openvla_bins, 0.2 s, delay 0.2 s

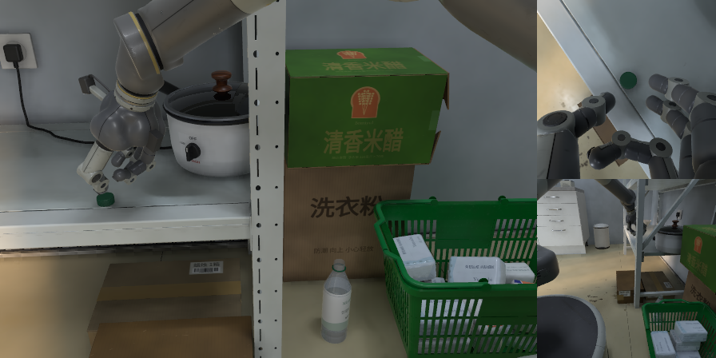R -267 -5 850, -38 65 66, 54 -42 73, 40, tips 0 -27 176, 30 36 178, 0 36 178, -30 -25 119. Camera 881, 0 -88 -47

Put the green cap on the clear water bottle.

120 134 136 128 128 128 66 128 128 128 128 128 128 128 128 128 128 128 128
